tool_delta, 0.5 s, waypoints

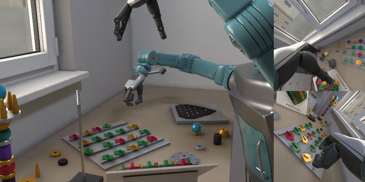R -19 360 1104, -2 100 -8, -67 -7 -74, 11, tips 17 27 106, 18 62 106, 6 44 74. L 11 49 761, 0 100 0, 100 0 6, 96, tips 15 12 123, 21 -106 124, 4 -106 125. Base. Camera 464, 0 26 97, 100 1 0

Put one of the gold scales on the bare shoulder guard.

R488514527498500488497t501503500i499502501m500500500 L500500500 B500500500
